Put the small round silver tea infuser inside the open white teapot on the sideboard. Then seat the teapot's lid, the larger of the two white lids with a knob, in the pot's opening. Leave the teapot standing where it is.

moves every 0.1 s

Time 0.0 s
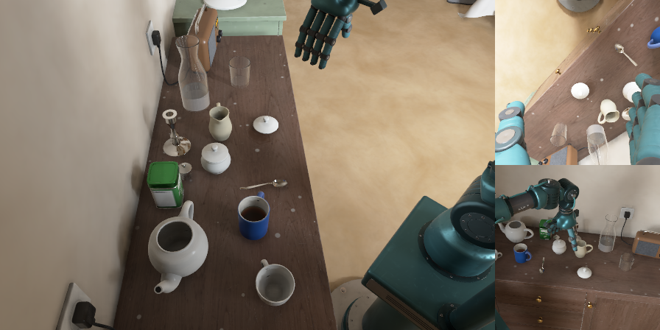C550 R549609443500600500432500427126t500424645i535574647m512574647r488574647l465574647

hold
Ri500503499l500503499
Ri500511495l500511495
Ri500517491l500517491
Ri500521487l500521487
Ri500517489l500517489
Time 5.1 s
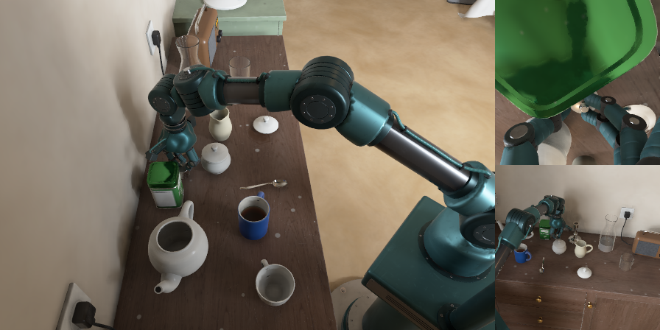C550 R454689417500600500416499555014t500482644i535603629m512516646r488512646l465603629

Rt500504501r500496501
Rt500505500r500496500
Rt500506499r500496500
Rt500506499r500496500
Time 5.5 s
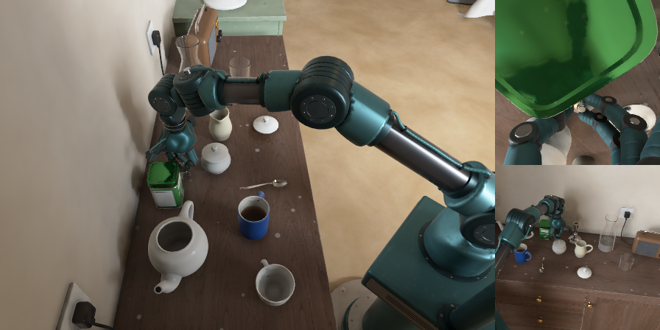C550 R454689417500600500416499555009t500486645i535603629m512517646r488509646l465603629

Rt500505500r500497501
Rt500505500r500498501
Rt500501499i500499501m500499500r500501500l500499501
Rt500503498i500496504m500498500r500501500l500496504
R501498500t500502498i500494505l500494505
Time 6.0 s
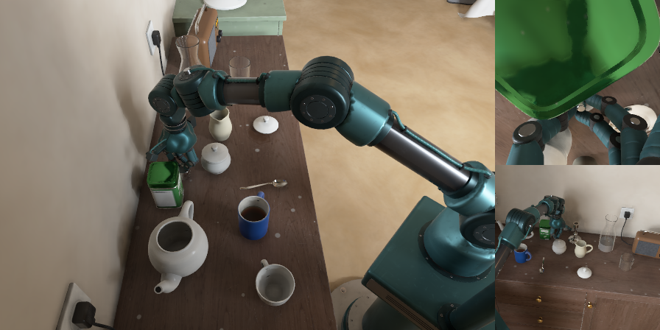C550 R455689417500600500416500555003t500490644i535602630m512517646r488504645l465602630

R501490500t500504498m500496499r500499500
R500475500i500496503m500496499l500496503
R500460500500501500500r500499500
R500448500500502500500t500501500m500499500
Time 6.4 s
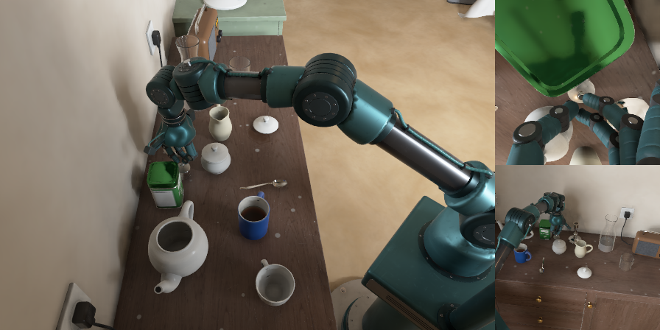C550 R455681417500600500417500555000t500492643i535593638m512514645r488504645l465593638

R500442500t500499501i500510492m500501501r500501501l500510492
R500453498500501500500t500502501m500498501r500499501
R500475498t500502501m500497501r500499501
R500494498
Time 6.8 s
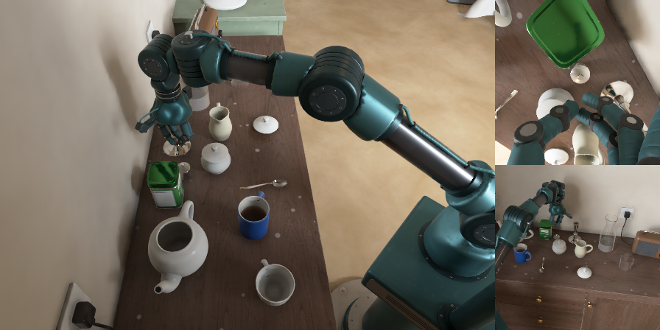C550 R455663416500600500418500557000t500492644i535601631m512513646r488505647l465601631

Ri500502498m500495500l500502498
Rm500495500
R500503500t500496500m500499500r500504500
R499511501t500492500i500502498m500504500r500508500l500502498
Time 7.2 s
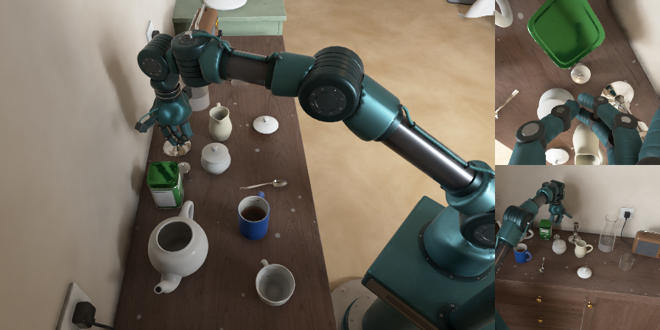C550 R455664416500600500418500557000t500493644i535601631m512508647r488505647l465601631

R498520501t500489500m500508500r500511500
R498526500500501500500t500487500m500511500r500512500
R497527500t500488500m500510500r500511500
R498528500
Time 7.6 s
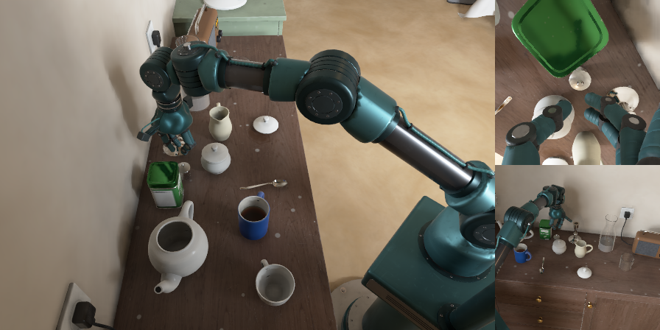C550 R454672416500600500418500557018t500482644i535601631m512518647r488518647l465601631

R499528500t500494500
R499524500
R500519500500501500500
R500510500
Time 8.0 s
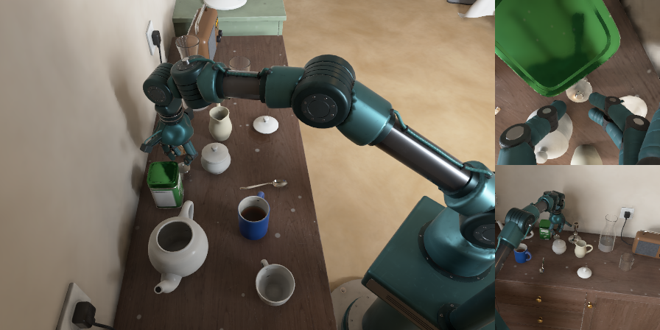C550 R453681416500600500418500557027t500477644i535601631m512521647r488522647l465601631

R500504500
hold
hold
R500507501t500501500i500502498m500499500r500498500l500502498
R500514501t500505500m500495500r500495500
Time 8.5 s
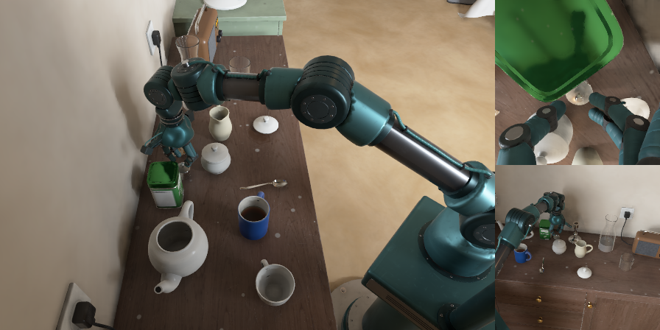C550 R453683417500600500419500558028t500476644i535601631m512522647r488522647l465601631

R500517501r500494500
R500513500t500505500m500495500r500494500
Rt500505500m500495500r500494500
R500503500t500505500m500495500r500494500
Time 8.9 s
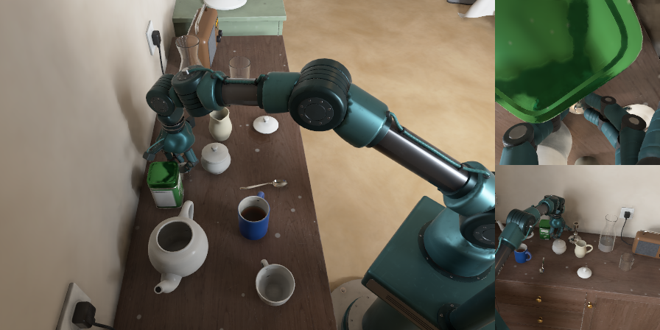C550 R453689417500600500419500558018t500480644i535600631m512517647r488516647l465600631

Rt500505500m500495500r500494500
Rt500505500m500495500r500494500
Rt500501500m500495500r500494500
Rm500495500r500493499
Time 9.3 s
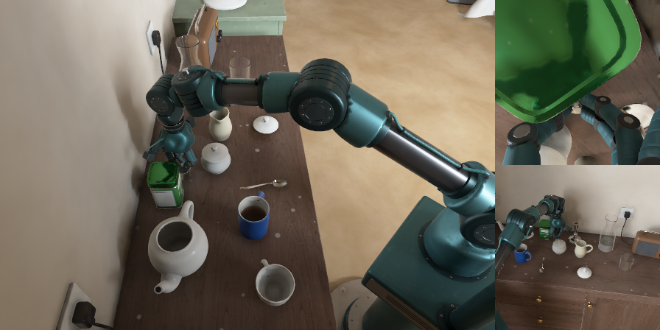C550 R453689417500600500419500558009t500484645i535600631m512510647r488511648l465600631

Rm500495500r500493499
Rt500503499i500502498m500499499r500497498
Rt500506498i500500499m500498499r500496498l500500499
Ri500498502l500498502
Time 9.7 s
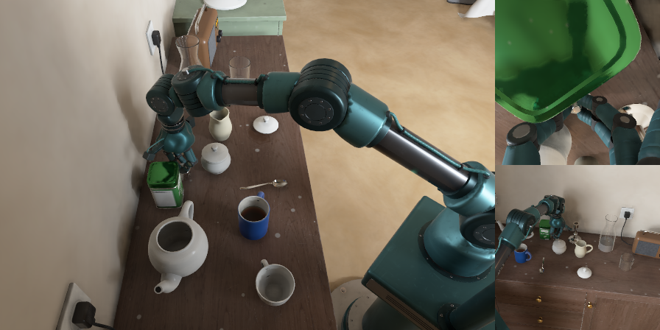C550 R453689417500600500419500558006t500483645i535600631m512507646r488507647l465600631

Ri500497502r500497499l500497503
Ri500498502l500498502
hold
Ri500496503m500498499l500498501
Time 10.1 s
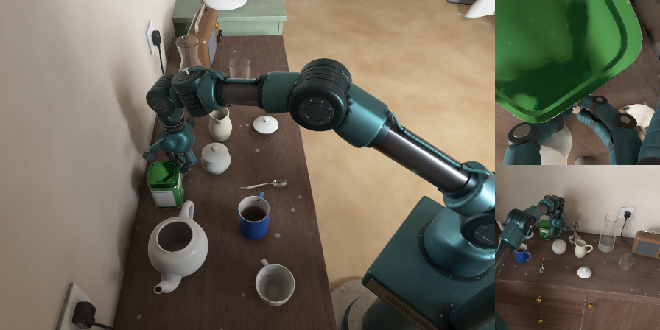C550 R453689417500600500419500558004t500485645i535596635m512507646r488506646l465596635

R500500500i500498502
R500499500
R500498500i500499501
R500493500
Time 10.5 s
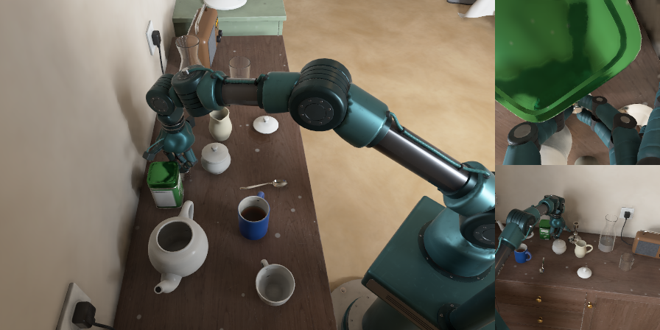C550 R453688417500600500419500558003t500485644i535594636m512507646r488506646l465590639

R500485500i500500499l500504497
R500472500m500499500
R500457501i500502498l500505496
R500446500
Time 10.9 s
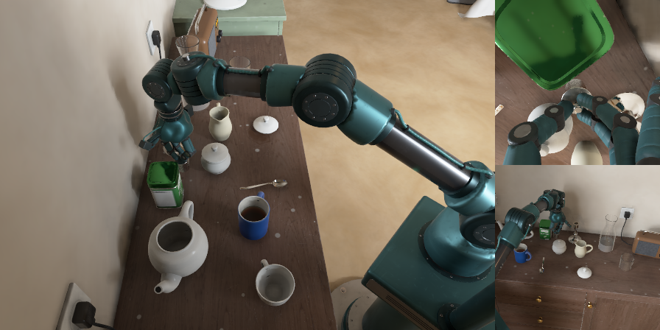C550 R453676417500600500419500558003t500485644i535591639m512507646r488507646l465591638

R500441500500501500500
R500438495
R502440487
R503449473500501499500
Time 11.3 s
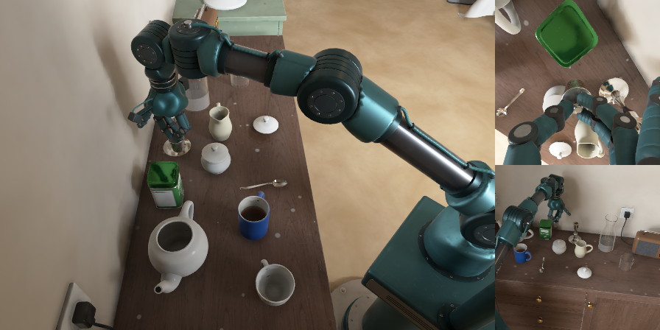C550 R454653414500600500419500559003t500486644i535591639m512507646r488507646l465591639

R505461459m500498499
R506476447500501499500i500504497l500504497
R507490441500501500500
R507500439500501500500
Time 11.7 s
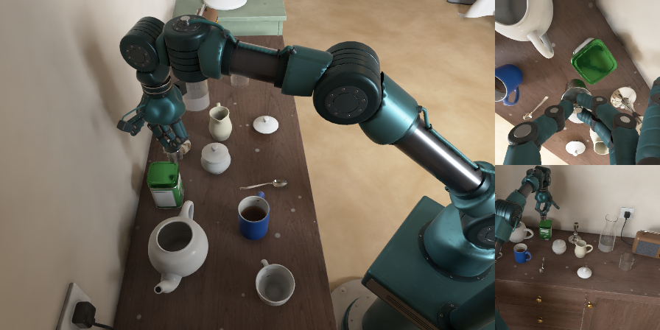C550 R456644397500600500420500560003t500486644i535591639m512507646r488507646l465592638

R507504437500501500500
R507506437
R507507437500501500500
R507509439
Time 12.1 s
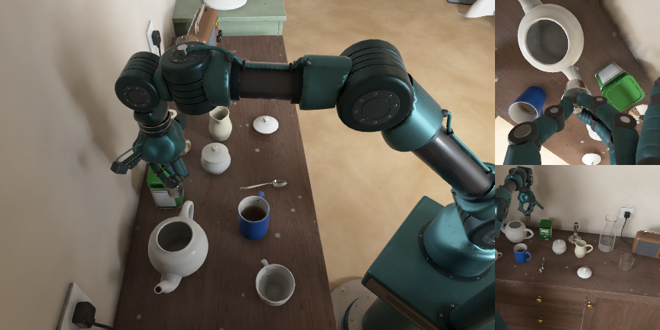C550 R459647369500600501421500561003t500486644i535592638m512507646r488507646l465592638

R507512441499501500500
R506516450499501500500
R504520465
R502517481
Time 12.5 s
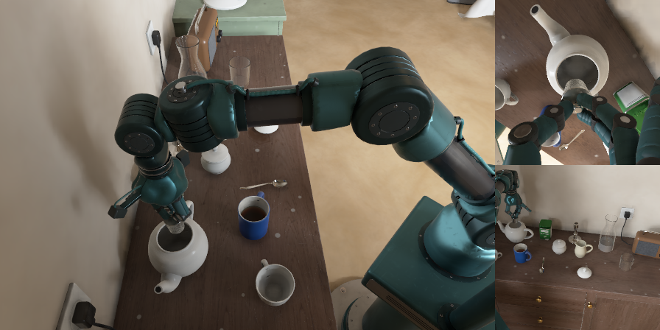C550 R461654352500600500421500562003t500486644i535592638m512507646r488507646l465592638

hold
R500502498
hold
hold
R499509500
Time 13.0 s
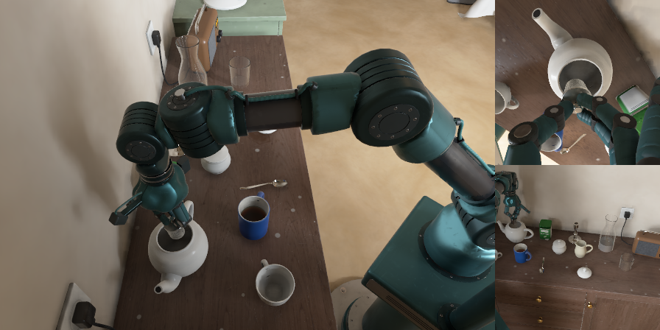C550 R461655351500600500421500562003t500486644i535592638m512507646r488507646l465592638

R498520499
R497532498
R497536498
R498537499
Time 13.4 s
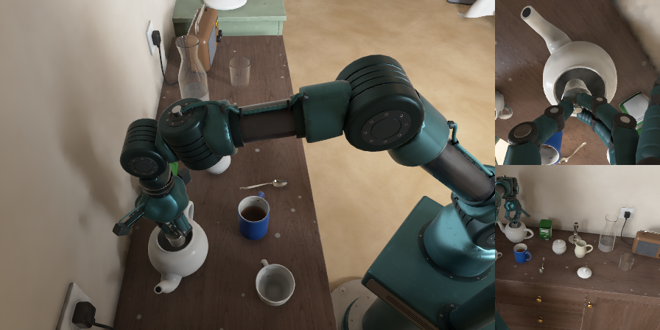C550 R460663350500600500421500562003t500486644i535592638m512507646r488507646l465592638

R499532500
R500525500
R500517500
R500508500
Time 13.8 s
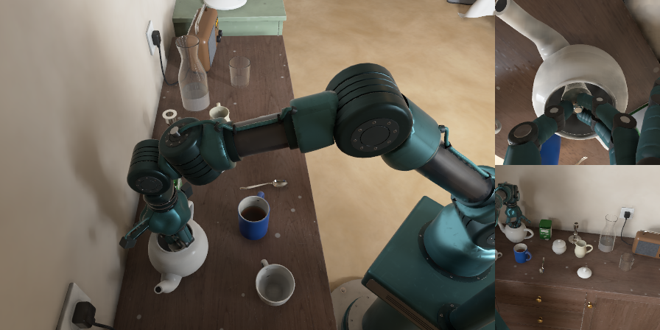C550 R459676350500600500421500562003t500486644i535592638m512507646r488507646l465592638

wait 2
R500500500
hold
Ri500504497m500499499r500498499l500504497
Rt500501499m500503500r500502500
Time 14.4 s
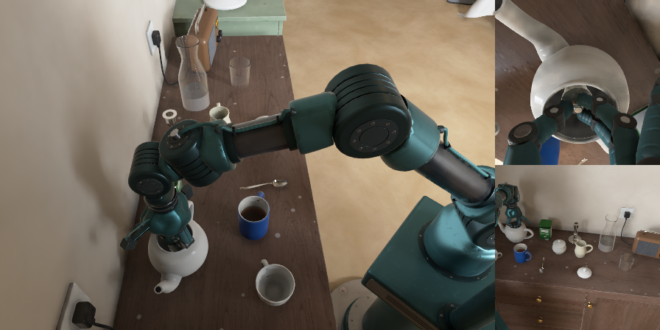C550 R459676350500600500421500562003t500486644i535592638m512507646r488507646l465593637

Rt500499500i500510492m500506500r500506500l500504497
Rt500498500m500507500r500507500l500508493
Rt500497500m500506500r500507500
Rt500498500i500504496r500504500l500506494
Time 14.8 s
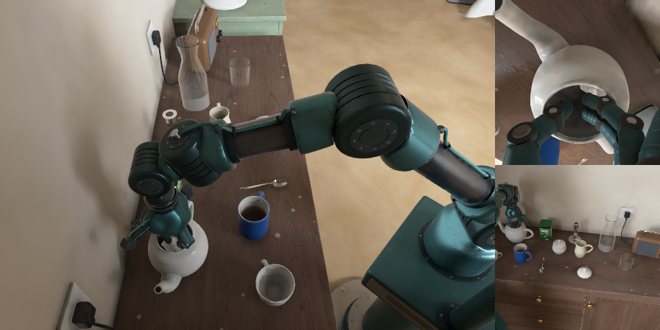C550 R459676350500600500421500562012t500484644i535601631m512514646r488514646l465598633

Rm500501500l500504496
Ri500502498
Rm500500501
Ri500503498
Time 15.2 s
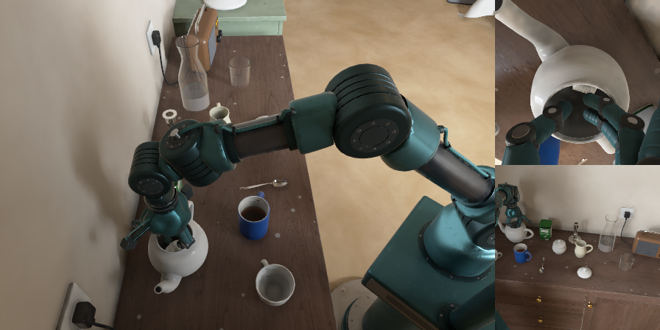C550 R459676350500600500421500562013t500483644i535600632m512514646r488515646l465598633

Ri500504496l500507494
Ri500502498
R500497501t500497500m500502500r500502500l500504496
R502483504t500494500m500506499r500505500
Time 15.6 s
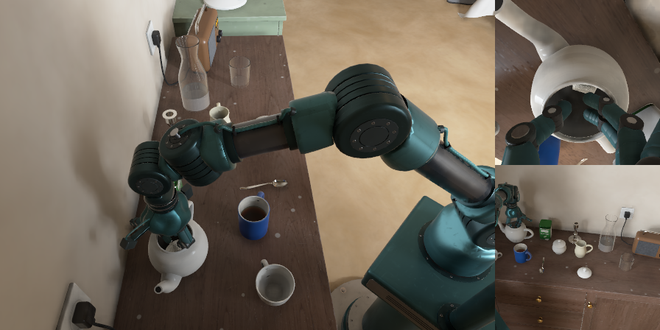C550 R459676350500600500421500562014t500483644i535603629m512515647r488515646l465603629

R505469510t500491500m500509499r500509500
R512463525t500489500m500511500r500511500l500504497
R518468540r500508500l500504496
R523477551
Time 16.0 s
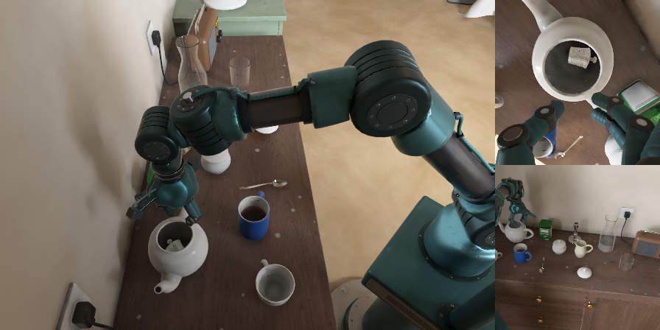C550 R465663361500600500421500562034t500473644i535603629m512526647r488526646l465602630

R525486554l500501499
R527494556
R527498557
R527500556
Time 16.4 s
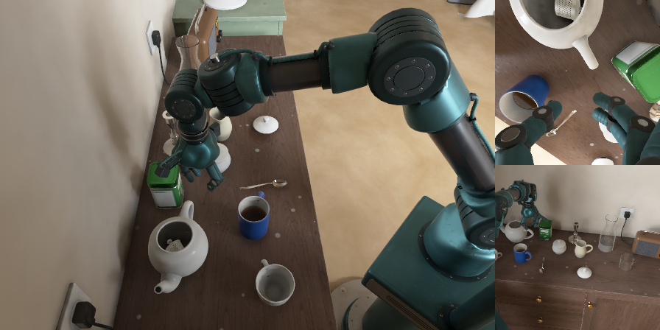C550 R475661383500600499421500562038t500471644i535603629m512527647r488527646l465603629

R527501557
R527502557
R527503556
R526502556
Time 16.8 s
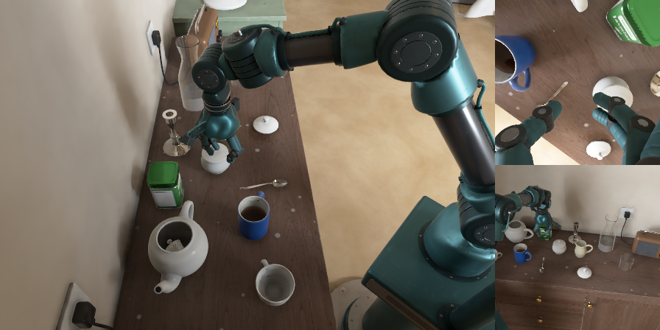C550 R485661405500600499421500562038t500471644i535603629m512527647r488527646l465603629

R527503558
R527503557
R527503556
R526502556
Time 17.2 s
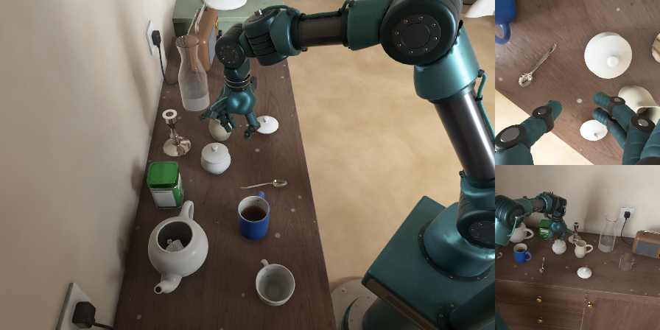C550 R496662427500600499421500562038t500471644i535603629m512527647r488527646l465603629

R527502558
R527504557
R527506557
R526508556
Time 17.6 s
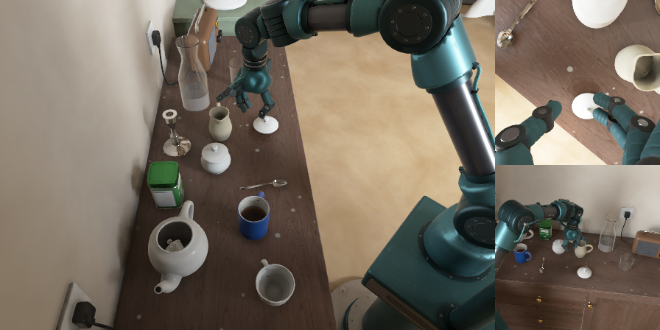C550 R506664449500600499421500562038t500471644i535603629m512527647r488527646l465603629

R526512555
R524520551
R521527545
R514529529
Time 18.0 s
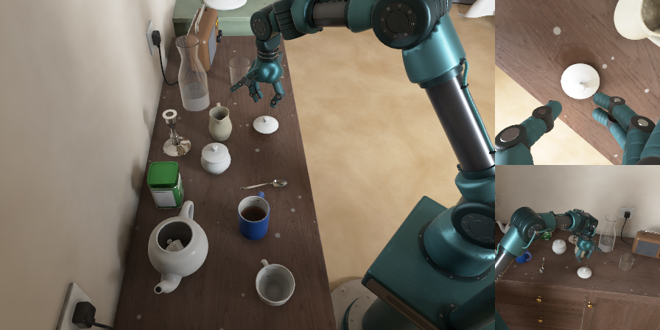C550 R515672468500600499421500562038t500471644i535603629m512527647r488527646l465603629

R507527515
R502517504
hold
hold
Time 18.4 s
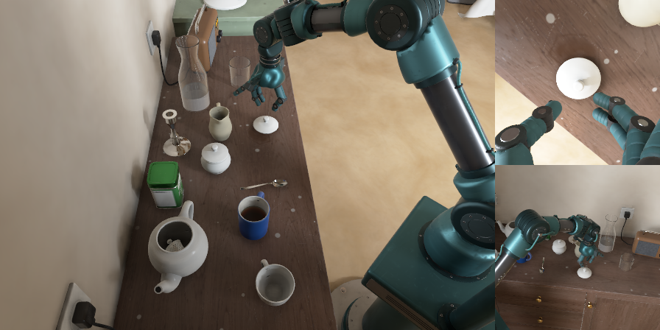C550 R517678470500600500421500562038t500471644i535603629m512527647r488527646l465603629

R500500500
Rm500499500
R500507500t500504500m500496500r500497500
R500517500t500505500m500495500r500495500
R499527500m500495500
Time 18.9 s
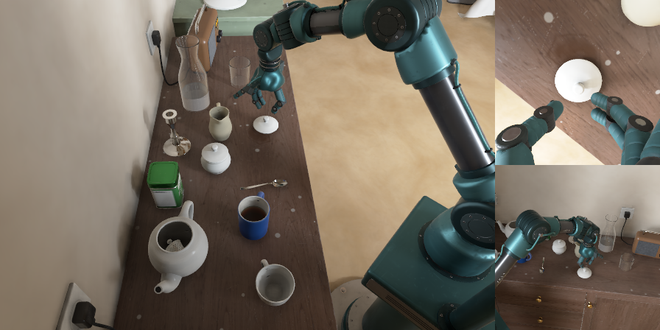C550 R517681470500600500421500562034t500473644i535603629m512524647r488525646l465603629

R499532500t500505500m500495500r500496500
R500530500t500505500m500495500r500496500
R500524500t500505500m500495500r500496500
R500513500t500505500m500495500r500496500
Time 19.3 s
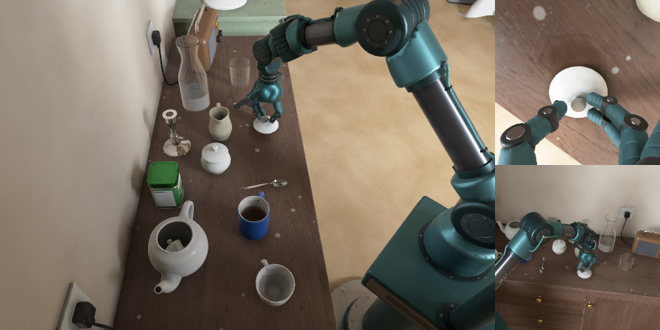C550 R516692470500600500421500562023t500478644i535603629m512518647r488520646l465603629

R500506500t500505500m500495500r500496500
Rt500505500m500495500r500496500
R500500500t500505500m500495500r500496500
Rt500505500m500495500r500496500
Rt500499500m500500499r500495500
